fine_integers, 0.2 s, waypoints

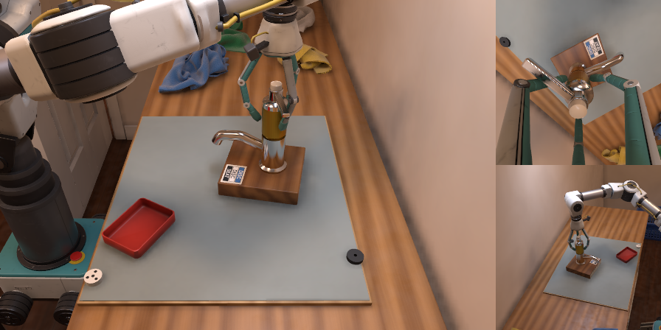R 652 -120 175, 0 0 -100, -40 92 0, 52, tips 0 -32 199, 29 17 199, -26 16 199. Base. Camera 608 -860 654, -1 77 -63, 100 1 -1
65183,-12031,17518,6410,-30712,-54,5164,0,-3234,19872,2906,1660,19921,-2635,1606,19885,0,0,0

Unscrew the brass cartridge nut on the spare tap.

65132,-12035,17535,-8316,-30256,-32,5217,0,-3312,19871,2864,1625,19924,-2615,1561,19923,-2,32,0
